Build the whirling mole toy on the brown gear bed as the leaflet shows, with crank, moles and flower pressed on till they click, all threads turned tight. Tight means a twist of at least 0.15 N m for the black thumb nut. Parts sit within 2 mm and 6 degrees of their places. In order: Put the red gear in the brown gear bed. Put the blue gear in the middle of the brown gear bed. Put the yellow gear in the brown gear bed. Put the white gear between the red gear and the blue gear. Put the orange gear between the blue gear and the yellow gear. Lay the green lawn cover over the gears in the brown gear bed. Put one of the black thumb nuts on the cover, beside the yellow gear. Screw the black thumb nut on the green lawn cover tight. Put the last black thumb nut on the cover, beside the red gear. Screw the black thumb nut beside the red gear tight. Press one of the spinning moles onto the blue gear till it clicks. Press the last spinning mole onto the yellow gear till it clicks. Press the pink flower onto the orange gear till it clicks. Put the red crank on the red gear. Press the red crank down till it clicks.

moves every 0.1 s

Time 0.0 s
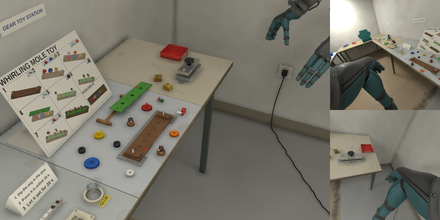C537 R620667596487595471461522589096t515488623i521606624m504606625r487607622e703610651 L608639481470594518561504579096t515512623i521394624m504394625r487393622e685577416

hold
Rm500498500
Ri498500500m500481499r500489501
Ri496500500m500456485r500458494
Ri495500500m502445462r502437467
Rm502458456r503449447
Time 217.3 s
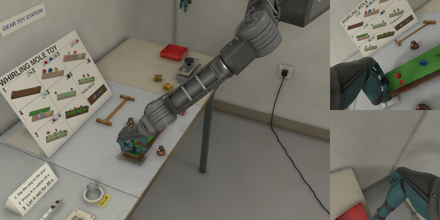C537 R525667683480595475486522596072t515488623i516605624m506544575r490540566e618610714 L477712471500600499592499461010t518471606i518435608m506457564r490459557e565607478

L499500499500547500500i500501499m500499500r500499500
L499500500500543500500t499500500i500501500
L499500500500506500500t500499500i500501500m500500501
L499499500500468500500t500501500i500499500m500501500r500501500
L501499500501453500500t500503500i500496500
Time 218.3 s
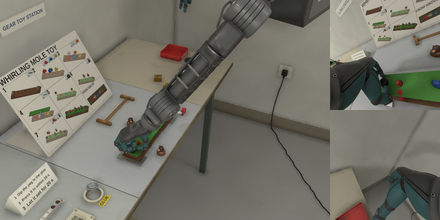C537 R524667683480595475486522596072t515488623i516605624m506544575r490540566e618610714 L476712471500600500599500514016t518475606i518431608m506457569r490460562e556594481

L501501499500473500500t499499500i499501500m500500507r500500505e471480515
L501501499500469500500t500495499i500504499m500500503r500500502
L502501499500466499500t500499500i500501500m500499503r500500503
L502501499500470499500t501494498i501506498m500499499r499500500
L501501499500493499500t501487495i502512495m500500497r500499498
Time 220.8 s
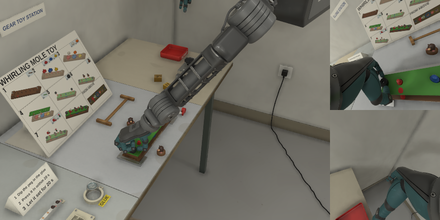C537 R524667683480595475486522596072t515488623i516605624m506544575r490540566e618610714 L476712471500600500600500505016t517475606i517432608m506456568r490459560e559597480

L501501500500477500500m500500506r500501506
L501501500500477499500m500500505r500501505e468479516
L501501499500473499500t500497499i500503499r500500503e474485515
L502501498500469499500t500498500i500501500m500500502
L502501499499467499500t500496499i500504499m499500500
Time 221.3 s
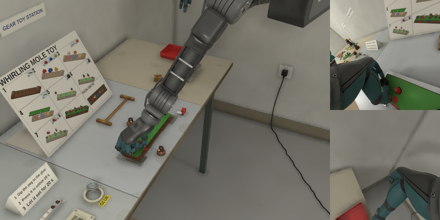C537 R524667683480595475486522596072t515488623i516605624m506544575r490540566e618610714 L476711471500600500585500552014t517473606i517433607m506457574r490460565e544587487

L502501500499474499500t500500501i500499500m500500501r500500501
L502500500500487499500t500501500
L501500499i500498501
hold
hold
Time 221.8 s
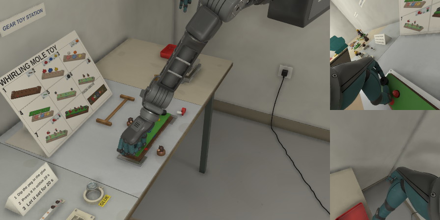C537 R524667683480595475486522596072t515488623i516605624m506544575r490540566e618610714 L477711471500600499575500566015t517474606i517432608m506457575r490460566e541586490

L499499500500514501500t500497500i500503499m500500499r500500499e509501494
L498499500500528501500t501489497i502510496m500500497r500500498
L499499499500534500500t500496499i500505498m500500499r500500499
L500499498500533500500t501488495i502510495m500500498r500500498
L499498498500531501500t501486494i502512494m500500497r500500497
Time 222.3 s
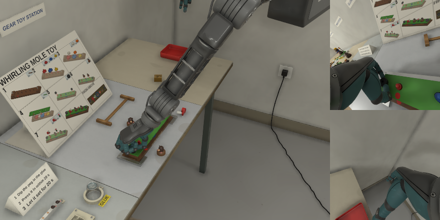C537 R524667683480595475486522596072t515488623i516605624m506544575r490540566e618610714 L476712471500600500597500523010t518471606i518436607m506457572r490460564e549589485

L499498498500529501500
L499498498499528500500t500487494i502511495m500500497r500500497
L498498498499531500500t498491496i501509496m500500497r500500497
L498499498500535501500t498494497i501506498m500500497
L499499498500539501500t498496498i501504499m500500497r500499497
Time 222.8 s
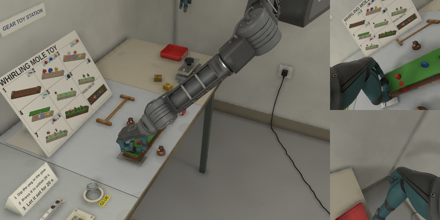C537 R525667683480595475486522596072t515488623i516605624m506544575r490540566e618610714 L477712471500600500594500466010t519471606i518436607m506456567r490460560e564605478

L499500498500545500500t498497498i501502499m500500497r500499497
L499501499500549500500t498498499i500502499r500499498
L499500500500519500500t500499500i500501500m500500501r500500501
L499499500500477500500t500501500i499500500r500501502
L500499500500454500500t500503500i500497500
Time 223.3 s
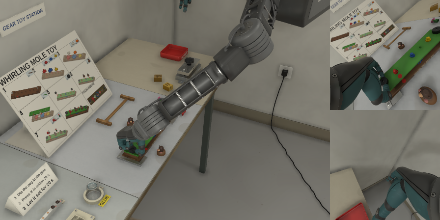C537 R524667683480595475486522596072t515488623i516605624m506544575r490540566e618610714 L477712471501600499585499447011t519471606i518435607m506456566r490459559e562613480

L499499499501453501500t500504501i500496500
L499499499501457501500t500503500i500497500
L500499500500464500500m500500502r500500502
L500500501500471500500t499501499m500500505r500500504
L500501501500474500500m500500506r500500505
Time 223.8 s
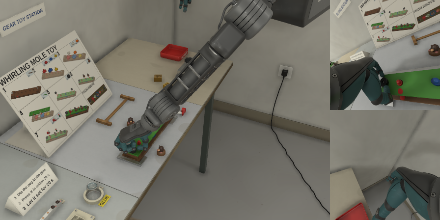C537 R524667683480595475486522596072t515488623i516605624m506544575r490540566e618610714 L476712471500600500599500511016t518475606i518431607m506457570r490460562e557595481

L501501500500473500500t498500500i499500500m500500506r500500505
L501501500500470500500t499496499i500503499m500500502r500500502e473483515
L501501499500467500500t500498500i500501500m500500502r500500502
L502501499500466499500t500494499i501505499m500500499r500500499
L502501499500484499500t501488496i502512495m500500497r500500497
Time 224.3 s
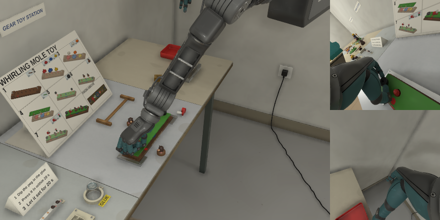C537 R524667683480595475486522596072t515488623i516605624m506544575r490540566e618610714 L476711471500600500579501561011t517471605i518434607m506457573r490460565e544587488

L500500500500511499500t502479491i504519490
L499499498500528500500i504519490m500500497r500500497
L498498499500532501500t502482492i501517491m500500497r500500497
L498498500499529501500t504484492i498515492m500500497
L499498498499527500500t504485493i503513493m500500497r500500497
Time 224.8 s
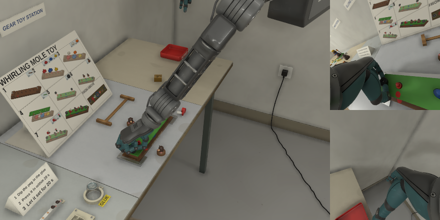C537 R525667683480595475486523596072t515488623i516605624m506544575r490540566e618610714 L477712471500600499598500519009t517470606i518435608m506457568r490460560e551590484

L498498498500526500500t502490495i502510495m500500497r500499497
L498498498500526501500t500494497i501506497m500500497
L498498499500529501500t499496498i500504498m500500497r500499498e531537491
L498499499499534501500t499497498i500502498r500499498
L499499499499536501500t499498499i500501499m500499499r500499499
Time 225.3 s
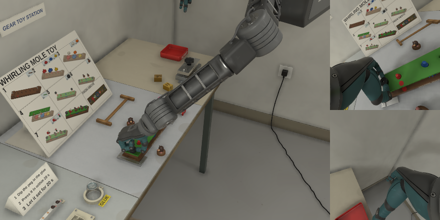C537 R525667683480595475486523596072t515488623i516605624m506544575r490540566e618610714 L477712471500600499594499466010t519471606i518435607m507456564r490458556e565606478

L499500499500542500500t499499499m500499501r500499501
L498501499500548500500i500501500m500500502r500500503e473533515
L498500500500525500500t499500500i500501500m500500501r500500501e486520509
L499499500500483500500t500500501i500501500m500501499r500500499
L500499500501459500500t500502500i500498500r500500498
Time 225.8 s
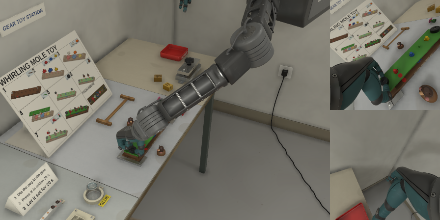C537 R524667683480595475486522596072t515488623i516605624m506544575r490540566e618610714 L477712471501600499583499444011t518471607i517435608m507456565r490458557e563616481

L501499500501458501500t500504501i500496500m500500499
L499499500501463501500t500503500
L499499501501467500500m500500501r500501501
L500500501500471500500t499501499m500500505r500501505
L500501501500475500500m500500506r500502506
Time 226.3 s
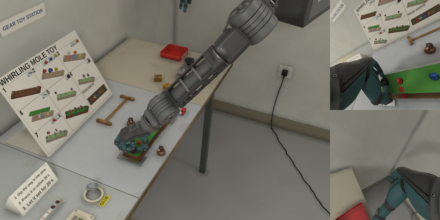C537 R524667683480595475486522596072t515488623i516605624m506544575r490540566e618610714 L477712471500600499600500502016t518475606i517431608m507457567r490459559e560598479

L501501500500477500500m500500506r500501506
L501501500500477500500t499500500m500500505r500500505
L501501500500475500500t500498500i500502500m500500504e472484515
L501501499500471499500t500493498i501507497m500500501r500499500
L502501498500468499500t500497499i500503499m500500501r500500501e481493512
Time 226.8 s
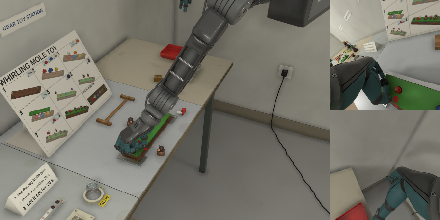C537 R524667683480595475486522596072t515488623i516605624m506544575r490540566e618610714 L476711471500600499588501548011t517472605i518435606m506457573r490459565e545587487

L502501499500473499500t500492497i501507497m500500498r500500498
L501500499500496500500t501485494i502513494m500500497r500500497e503501498
L500499499500521500500t503478491i504519490e513505491
L499499499500532500500t502481492i503518491m500500497r500500497
L499499499500533500500m500500497r500500497
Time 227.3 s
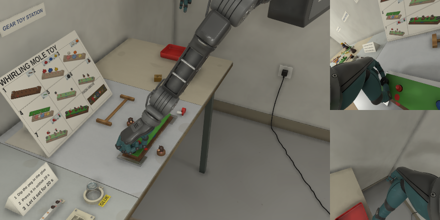C537 R525667683480595475486523596072t515488623i516605624m506544575r490540566e618610714 L477711470500600499594500533009t518471606i525436607m507457569r490459561e547588486

L498499500500531500500t500485493i500514492m500500497
L498500502500529500500t503489495i491508495m500500497r500499497
L498499500499529500500t505493497i492505497m500500497
L499499497499532500500t504494498i499504498m500500497r500499497
L498500498500536501500t500497498i500503498m500500497e521542496
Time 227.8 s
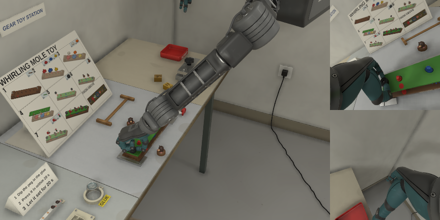C537 R525667683480595475486523596072t515488623i516605624m506544575r490540566e618610714 L477712471501600499597499478009t520471607i518436607m507456565r490458557e562601479

L499500499500539501500t498498499i500502499m500499498r500499499
L499501499499546500500t497499499i500501500m500499500r500500501
L499501499499548500500t498499500i500501500m500500502
L499500500500515500500t500499500i500501500m500500501e491511505
L500500500501473500500t501501500i500499500m500501499r500500499
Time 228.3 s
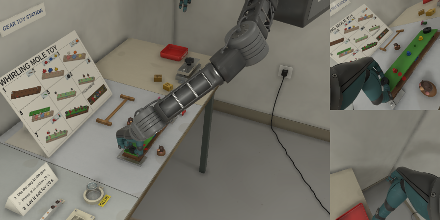C537 R524667683480595475486522596072t515488623i516605624m506544575r490540566e618610714 L476712471500600499575500434011t519472607i518436607m507456565r490458557e559616482

L501500500501454500500t501503500i500497500
L500499500501453500500t501504501i500496500
L499499500500458500500t500503500
L500500500500465500500t498501499m500500504r500501503
L501501501500471500500m500500506r500501505
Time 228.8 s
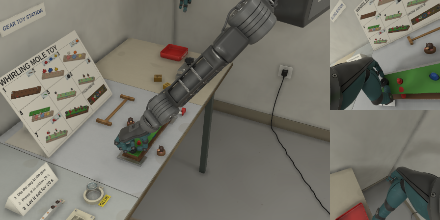C537 R524667683480595475486522596072t515488623i516605624m506544575r490540566e618610714 L476712471500600499600500503016t519475606i518431607m507457565r490458558e559597480

L501501500501473500500t498500500m500499508r500501505
L501501500500473500500t498499500m500500508r500501507e470479515
L501501499500470500500t499496499i500504499m500500504r500501504
L502501499500467499500t499499500i499501500m500500503r500501504
L502501499500467499500t500495499i500505499m500500499r499500500
